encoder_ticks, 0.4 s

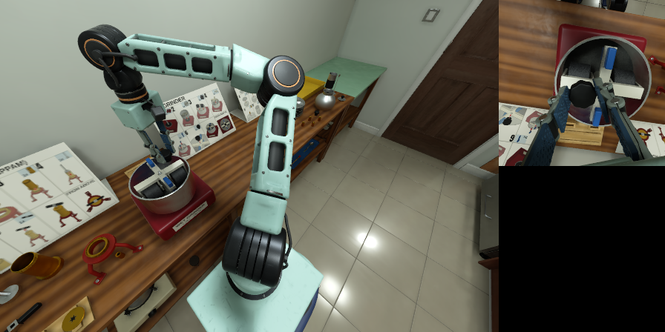R joints 63 60 110 105 125 -100 -154, 436 -18 300, -1 -1 -100, -40 91 -1, 38. Torso joints 339. Base. Camera -26 78 672, 45 -48 -75, -73 -68 0
2770,2728,3303,3241,3466,911,296,38,339,0,0,2048

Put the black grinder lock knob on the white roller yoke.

2681,2738,3258,3226,3439,941,280,26,339,0,0,2048
